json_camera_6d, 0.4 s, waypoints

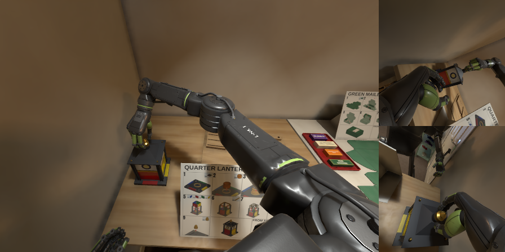R -184 66 602, -2 75 66, -38 61 -70, 32, tips 15 23 124, 24 70 125, 7 71 126, -10 40 66, -21 40 59. L -203 330 421, 62 -58 53, 75 21 -63, 26, tips 15 -27 124, 21 -67 125, 4 -67 126, -12 -68 122, -27 -70 109. Base. Camera 678, 0 -75 -67
{"right": {"position": [-0.184, 0.066, 0.602], "rotation": [0.923, 0.265, -0.278, -0.383, 0.607, -0.696], "gripper": 0.032, "thumb": [0.015, 0.023, 0.124], "index": [0.024, 0.070, 0.125], "middle": [0.007, 0.071, 0.126], "ring": [-0.010, 0.040, 0.066], "little": [-0.021, 0.040, 0.059]}, "left": {"position": [-0.203, 0.330, 0.421], "rotation": [-0.255, -0.784, -0.566, 0.745, 0.214, -0.632], "gripper": 0.026, "thumb": [0.015, -0.027, 0.124], "index": [0.021, -0.067, 0.125], "middle": [0.004, -0.067, 0.126], "ring": [-0.012, -0.068, 0.122], "little": [-0.027, -0.070, 0.109]}, "base": [0.000, 0.000, 0.000]}

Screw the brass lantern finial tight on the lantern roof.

{"right": {"position": [-0.184, 0.067, 0.602], "rotation": [0.972, 0.160, -0.171, -0.234, 0.647, -0.725], "gripper": 0.032, "thumb": [0.015, 0.023, 0.124], "index": [0.024, 0.071, 0.125], "middle": [0.007, 0.071, 0.126], "ring": [-0.010, 0.040, 0.065], "little": [-0.022, 0.040, 0.059]}, "left": {"position": [-0.203, 0.331, 0.421], "rotation": [-0.254, -0.784, -0.567, 0.745, 0.215, -0.631], "gripper": 0.025, "thumb": [0.015, -0.027, 0.124], "index": [0.021, -0.067, 0.126], "middle": [0.004, -0.067, 0.126], "ring": [-0.012, -0.067, 0.122], "little": [-0.027, -0.070, 0.109]}, "base": [0.000, 0.000, 0.000]}
